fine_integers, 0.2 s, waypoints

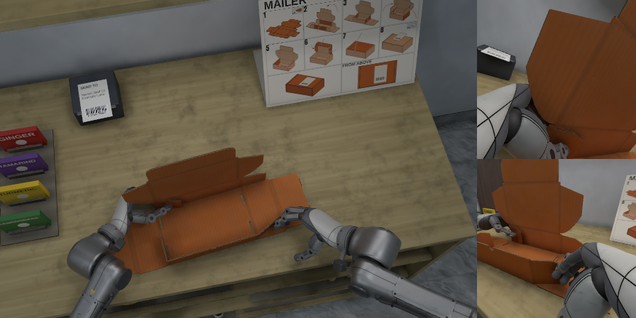R 478 -252 42, -4 58 -81, 96 25 13, 68, tips 12 8 134, 25 93 136, 7 92 135, -11 94 131. L 638 19 44, 10 -88 -46, -99 -4 -14, 2, tips 16 -34 133, 24 -52 135, 3 -51 135, -11 -51 129. Base. Camera 162 -68 1298, 40 -8 -91, -20 -98 0
47828,-25202,4197,-15809,-21441,-6468,6802,1166,837,13400,2526,9323,13583,667,9196,13518,-1128,9414,13142,63847,1950,4376,15519,-16237,10937,155,1591,-3364,13262,2374,-5209,13503,344,-5070,13515,-1136,-5074,12907,0,0,0

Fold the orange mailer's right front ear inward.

49687,-24220,4539,-16204,-21062,-6229,6888,1179,789,13355,2552,9342,13539,676,9341,13480,-1123,9394,13137,63779,1730,3294,15570,-16299,10827,0,1888,-6247,12165,2003,-3358,12680,533,-4153,13016,-1128,-5075,12883,-2,0,2
